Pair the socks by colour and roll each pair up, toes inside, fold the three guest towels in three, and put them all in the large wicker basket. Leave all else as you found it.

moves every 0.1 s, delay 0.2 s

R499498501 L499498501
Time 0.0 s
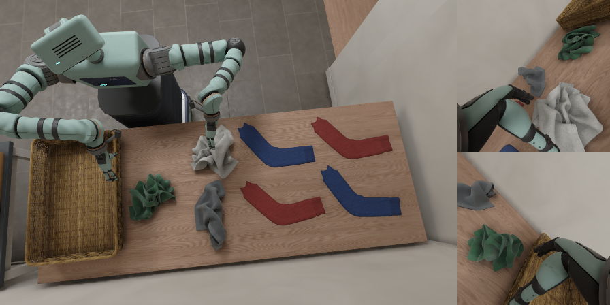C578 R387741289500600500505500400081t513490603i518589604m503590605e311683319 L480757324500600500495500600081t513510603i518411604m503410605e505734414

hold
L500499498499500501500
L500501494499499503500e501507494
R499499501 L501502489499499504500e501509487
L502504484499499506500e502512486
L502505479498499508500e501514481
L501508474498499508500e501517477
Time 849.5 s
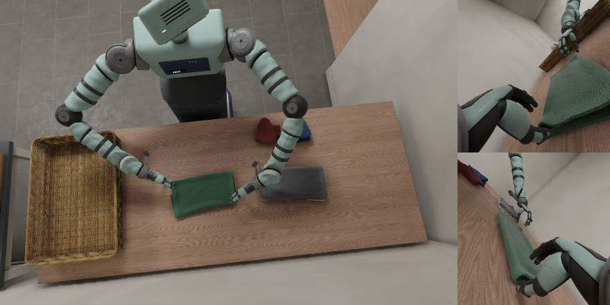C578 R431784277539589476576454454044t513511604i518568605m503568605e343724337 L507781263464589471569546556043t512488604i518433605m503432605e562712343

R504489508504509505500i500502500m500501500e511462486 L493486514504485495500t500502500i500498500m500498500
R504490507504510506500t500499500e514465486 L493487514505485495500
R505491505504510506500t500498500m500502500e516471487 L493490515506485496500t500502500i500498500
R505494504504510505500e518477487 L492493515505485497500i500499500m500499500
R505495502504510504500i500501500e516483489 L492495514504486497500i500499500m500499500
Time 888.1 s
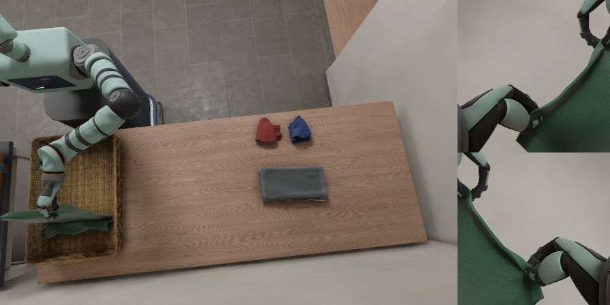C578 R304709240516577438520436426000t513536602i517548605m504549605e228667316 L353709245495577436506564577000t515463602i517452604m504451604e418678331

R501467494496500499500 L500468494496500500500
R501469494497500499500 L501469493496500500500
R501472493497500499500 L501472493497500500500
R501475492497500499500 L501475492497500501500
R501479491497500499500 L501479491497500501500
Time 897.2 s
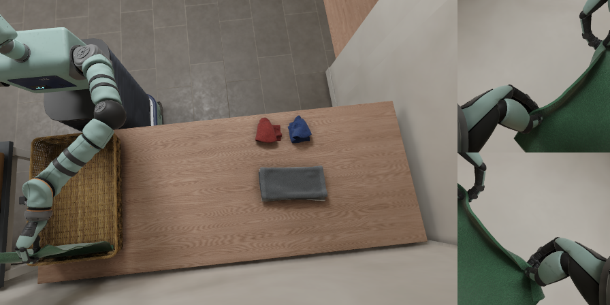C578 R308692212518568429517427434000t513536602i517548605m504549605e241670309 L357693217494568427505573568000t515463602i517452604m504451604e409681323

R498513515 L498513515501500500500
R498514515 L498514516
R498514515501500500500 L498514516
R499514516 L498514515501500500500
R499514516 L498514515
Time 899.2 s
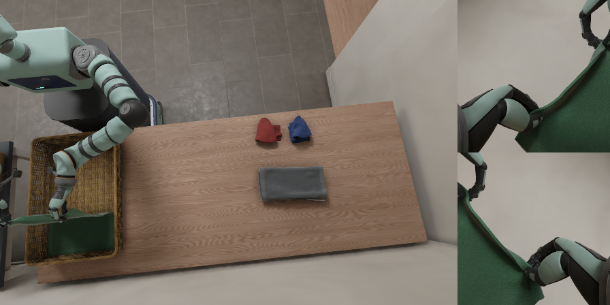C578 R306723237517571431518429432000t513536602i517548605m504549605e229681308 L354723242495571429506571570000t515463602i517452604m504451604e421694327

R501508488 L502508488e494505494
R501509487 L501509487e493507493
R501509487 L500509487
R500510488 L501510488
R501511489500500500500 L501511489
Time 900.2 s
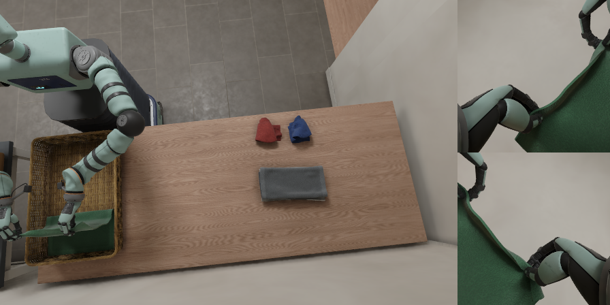C578 R307736223517571432518430431000t513536602i517548605m504549605e236691302 L355736227495571430505571571000t515463602i517452604m504451604e415703320

R501510490 L501510490
R500507493 L500507493
L500503498
R500499501 L500499501
Le497497498
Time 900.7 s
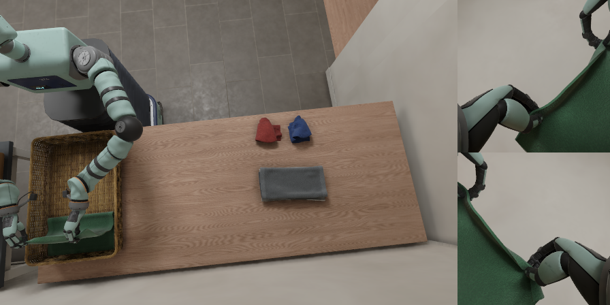C578 R307743217517571432518430431000t513536602i517548605m504549605e239695300 L356743221495571430506570571000t515463602i517452604m504451604e412707318

hold
hold
hold
hold
hold
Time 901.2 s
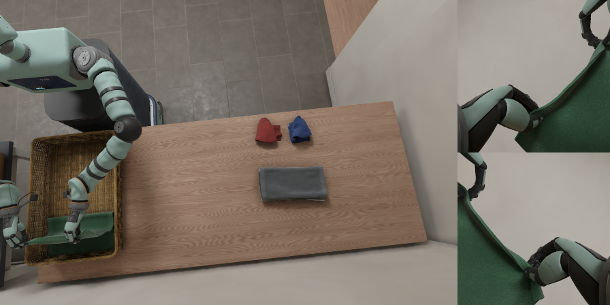C578 R307743217517571432518430431000t513536602i517548605m504549605e239696300 L356743221495571430505571571000t515463602i517452604m504451604e411706318

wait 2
R500494500 L500494500
R500490499 L500490498
R500487497 L499487497
R500486495 L499486496
R500489494 L500490495
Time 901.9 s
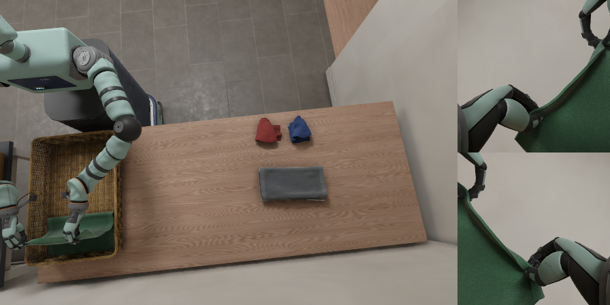C578 R307740216517571432518430431000t513536602i517548605m504549605e239694300 L356740220495571430506571571000t515463602i517452604m504451604e411704318

R500494494e507498499 L500494493500500501500
R500500493 L500499492
R501504492 L501504492
R501508491 L501508491
R501510490 L501510490
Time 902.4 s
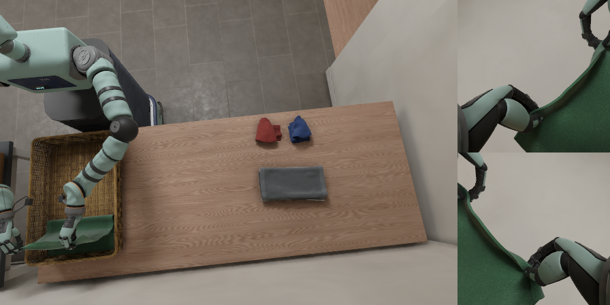C578 R308738211517571432518430431000t513536602i517548605m504549605e242694299 L356738216494571430505570571000t515463602i517452604m504451604e408704317

R500511490 L501511490
R500510490 L501510491
R500510490 L500509490
R501509490 L500510489e485509494
R500509490 L500510490
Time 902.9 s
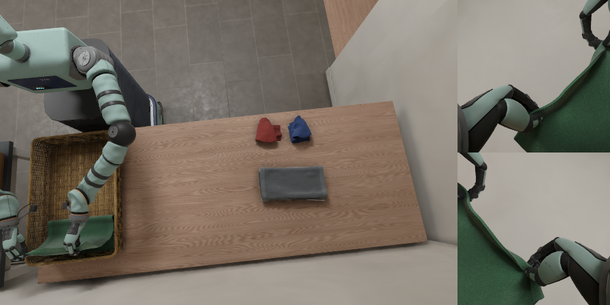C578 R308745205517571432518430431000t513536602i517548605m504549605e247701298 L357745210494571430505570571000t515463602i517452604m504451604e404710314

R500509491e514513498 L501509491
R500509494e513512498 L501509494
R500509497e509512499 L500508498
R500509500e506512499 L500508501
R499507501e505509500 L499507501
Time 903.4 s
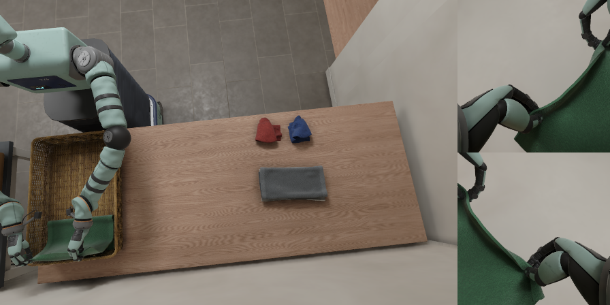C578 R309751200517571432518430431000t513536602i517548605m504549605e252707297 L357751204494571430505570571000t515463602i517452604m504451604e398715312

R499507502500500500500 L499507502501500499500
R500507503501500500500 L500508503
R500508503 L500508503501500500500
R500508504501500500500 L500508503501500500500
R499508507502500501500 L499508507502500500500
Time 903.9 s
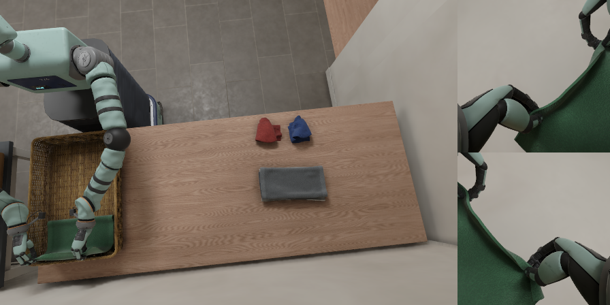C578 R309756200517572432518430431000t513536602i517548605m504549605e252710297 L357756204495572431505570572000t515463602i517452604m504451604e397718312

R498508510502500501500 L499508510502500500500
R498508512503500500500 L499508513503500500500
R499509514503500500500 L499508514503500500500
R499508514503500501500 L499508514503500500500
R499509513503500501500 L498509513503500500500
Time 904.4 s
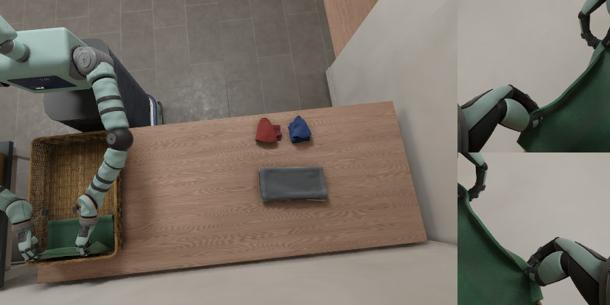C578 R308762204517575436518433428000t513536602i517548605m504549605e250711297 L357762209495575434505566575000t515464602i517452604m504451604e400719313

R499509513503500501500e500499500 L498509512504500499500e501499500
R499509512504500501500 L499509512504500499500e500497500
R499508511504500501500 L499509512504500500500
R499508512505500501500 L499508512504500500500
R498509512505500501500 L499508512505500499500
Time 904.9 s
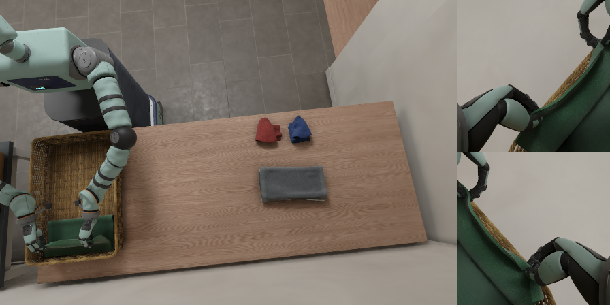C578 R308768210515579440520438424000t513536602i517548605m504549605e248710297 L356768215495579439506561579000t515464602i517452604m504451604e403719314

R499508511504500501500 L499508511505501499500
R499508511504500501500 L499508510504500500500
R499508511505500501500 L499508511504500500500
R499507510504500501500 L499508511504500499500
R499507510504500501500 L499508510504500499500
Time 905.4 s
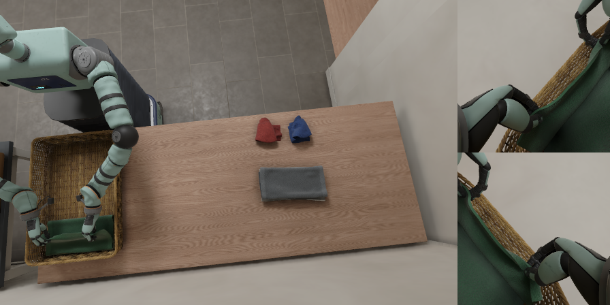C578 R307774216514584447521445419000t513536602i517548605m504549605e246710297 L355774221495584446506555584000t515464602i517452604m504451604e405719315

R499507510504500501500 L499507509504500500500
R499507509503500501500 L499506509504500500500
R499505507503500501500 L499505508504500500500
R500503505 L499503506e497498498
R500501503501500501500 L499500503501500500500
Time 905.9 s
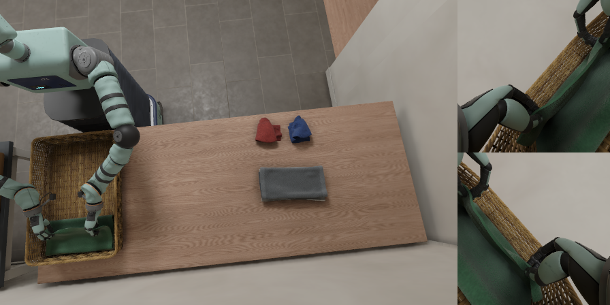C578 R306779221512588453522452415000t513536602i517548605m504549605e246710297 L355779226496588452507548588000t515464602i517452604m504451604e405719315

R499499502e505498499
L500498501
hold
hold
hold
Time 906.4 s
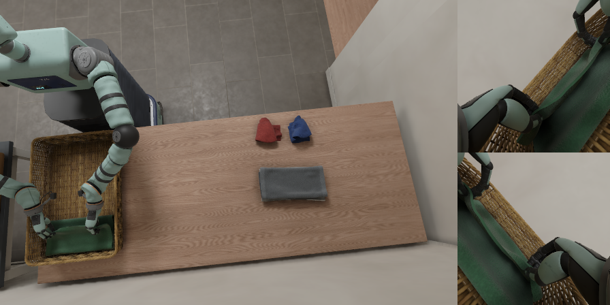C578 R306780222511588455522453414000t513536602i517548605m504549605e246709297 L355780227496589454507546588000t515464602i517452604m504451604e405718315

R500499502
R500501503501500500500 L500500503
R500502505502500500500 L499502506502500500500
R499504507503500500500 L499504507503500499500
R499505508503500500500 L500505508503500499500
R499505507503500501500 L500504507503500500500
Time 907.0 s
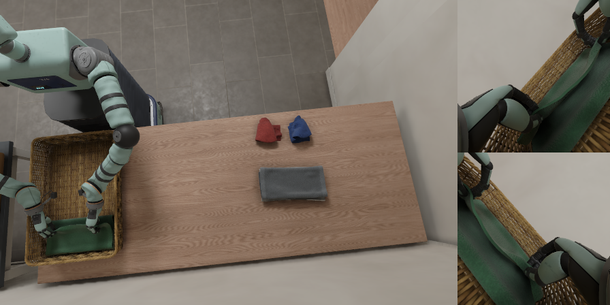C578 R306782224511590457522456413000t513536602i517548605m504548605e246709297 L355782228496590456507544589000t515464602i517452604m504451604e405718315

R499502505503500501500 L500502505503500500500
Rt501513495
R500498501502500500500t501512495 L499498501502500499500
R500497501t501508497i500493497m500497498 Lt500493497i500507497m500503499
R500496501501500500500t500499500i500499499m500501500 L500497501501500500500t499503501i500501500m499499501
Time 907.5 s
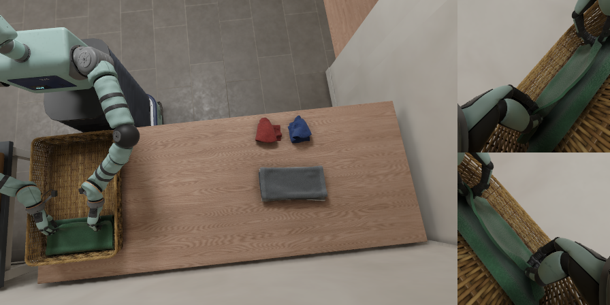C578 R306784225510592462523460411000t513536603i517548605m504548605e246708297 L355783230497592460507540591000t515464602i517452604m504451604e405717315

R500496501501500500500t499489502i500506501m500506501 L500496501501500500500t498511502i500494501m499495501
R500497501501500501500t499491502i500504501m500503501 L500496501501500500500i500495501
R500497502501500501500t500485501i500509500m499508500 L500497502501500500500t498514502i500490501m500492501
R499497503502500500500t500495501i500502500m500502500 L500497503502500500500t499505500i500497500m500498500
R498497504502500500500t500493500i500506500m500506500 L500497504502500500500t500507500i500494500m500494500
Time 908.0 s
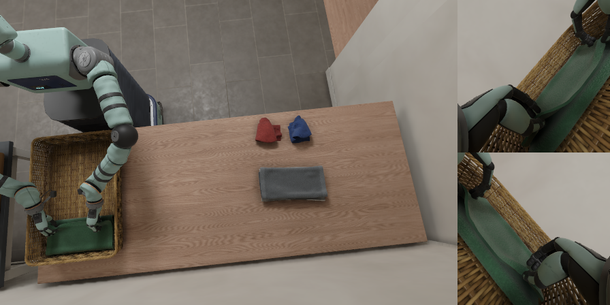C578 R306783226510593464523462410014t512526604i518553605m504553605e247707297 L355783230497593462507538592015t513474604i518446605m503446605e405715315

R498497505502500501500t500499500i500502500m500502500 L500497505502500500500t500501500i500499500m500499500
R499497506502500501500t500494500i500507500m500507500 L500497507502500500500t500506500i500494500m500493500
R499497508502500500500t500499500i500501500m500501500 L501497508502500499500t500502500i500498500m500498500
R498497509503500500500t500494500i500506500m500506500 L501497509503500499500t500507500i500493500m500493500
R497496509503500501500t500498500i500501500m500501500e502490501 L500496510504500500500t500502500i500498500m500499500
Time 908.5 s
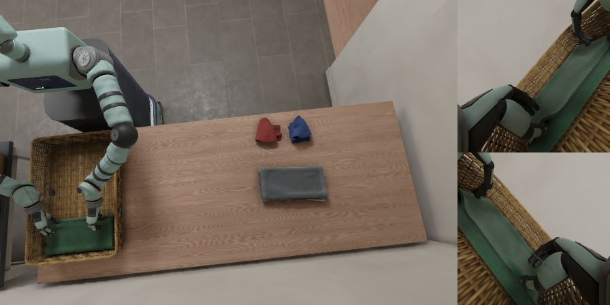C578 R306782228509594467523466409029t513519605i518560605m504560605e246704297 L355782233498594466508534594029t512481604i518440605m503439605e406713315

R497494510504500501500t500493500i500507500m500507500 L500494511504500500500t500507500i500493500m500494500
R497492512504500501500t500498500i500501500m500501500 L501491511504500500500t500502500i500499500m500499500
R498488511503500501500t500494500i500506500m500506500 L501488511503500500500t500506500i500495500m500494500e500485500
R497484509503500501500t500499500i500501500m500501500 L501485510503500499500t501502500i500499500m500498500e501483501
R497479508t500495500i500505500m500505500 L500479509t501504500i500496500m500496500e502483502
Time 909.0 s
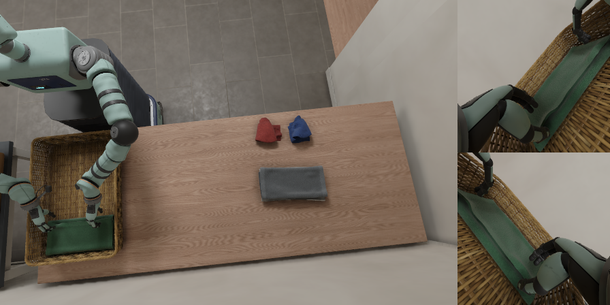C578 R304779234508596474524472407038t512514605i518565605m504565605e245697298 L355779239498596472508528596039t512487604i518435605m503435605e408707316

R498474508501500501500t500498500i500501500m500501500 L500474508502500500500t500502500i500498500m500499500
R499468507501500501500t500496500i500504500m500503500 L500468507t500503500i500497500m500497500
R499466506501500500500e500472508 L500465506
R499470505501500500500i500502500 L500469505
R499477504 L500477503
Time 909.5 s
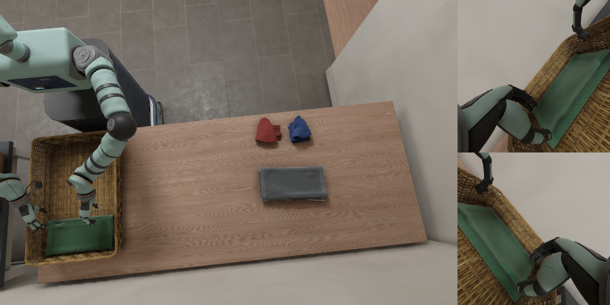C578 R303764237507597476524475406047t512509605i518569605m504569605e243684302 L356764242498597475508525597048t513491604i518431605m503430605e410695319

R499488502 L500488502
hold
R500498500 L500499500
hold
hold
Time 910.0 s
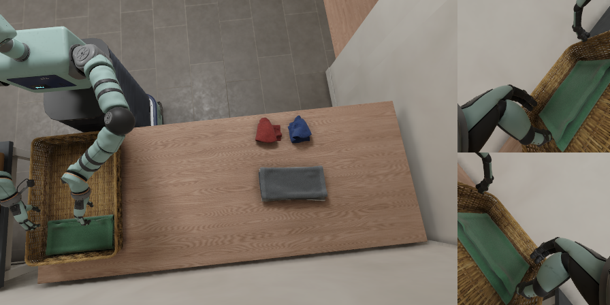C578 R303759238506597477524476406049t512509605i518570605m503570605e243679304 L356759243498597475508525597049t513491604i518430605m503430605e411691320

B500502500
B500507500
B500512500
B500517500
B500522500
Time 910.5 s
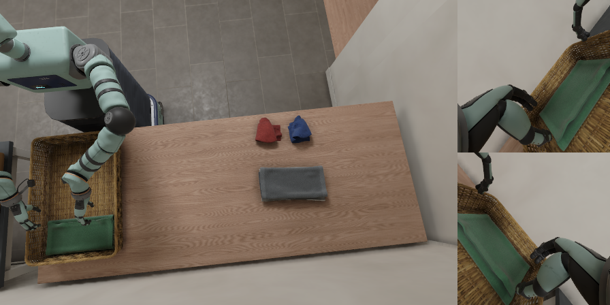C578 R305758238507597477524476406049t512509605i518570605m503570605e246679304 L358758243498597475508525597049t513491604i518430605m503430605e414691321

B500526500
B500530500
B500535500
B499540500
B499543500
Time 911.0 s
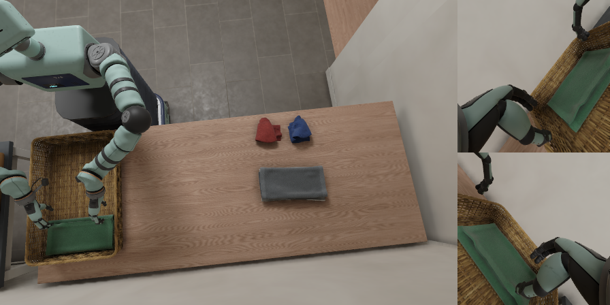C578 R321758239507597477524476406049t512509605i518570605m503570605e261679306 L373758244498597475508525597049t513491604i518430605m503430605e429691322

B500547500
B500551500
B500555500
R501499501 B500558501
B500560501
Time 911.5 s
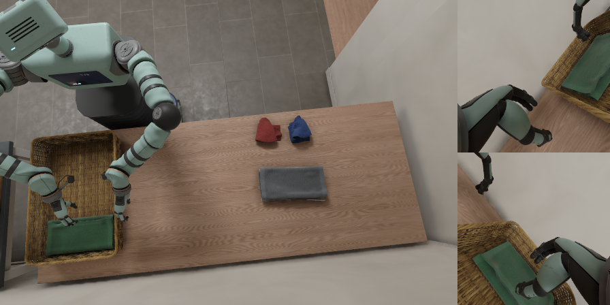C578 R348758242507597477524476406049t512509605i518570605m503570605e288679308 L400758247498597475508525597049t513491604i518430605m503430605e456691325

B499562500
B499565500
B500568500
B500569500
B499570500
